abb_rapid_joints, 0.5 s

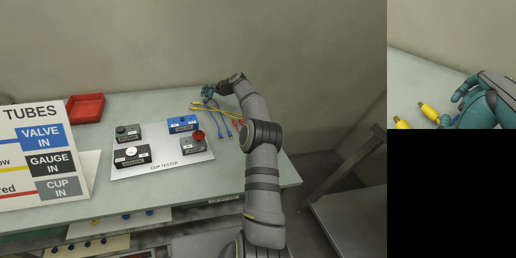R joints 19 59 13 45 37 48 -24, 707 -19 31, 4 56 -83, 100 0 5, 13, tips 14 22 90, 14 58 91, 6 37 62. Torso joints 435. Base. Head -10 46. Camera 20 144 558, 68 -12 -72, -17 -98 0
MoveAbsJ [19.5,59.2,12.9,44.7,36.9,47.8,-23.6], vmax, fine, tool0;
g_MoveTo 13.0;
Set_thumb [14.5,21.6,90.2];
Set_index [14.2,57.8,91.3];
Set_middle [5.6,36.5,62.3];
Set_torso [435.0];
Set_base [0.0,0.0,0.0];
Set_head [-10.1,46.0];

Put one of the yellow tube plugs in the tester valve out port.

MoveAbsJ [14.8,54.4,10.1,54.8,35.0,36.9,-20.8], vmax, fine, tool0;
g_MoveTo 13.6;
Set_thumb [14.3,21.4,90.4];
Set_index [14.3,57.3,91.3];
Set_middle [5.6,36.6,62.4];
Set_head [-10.0,45.9];
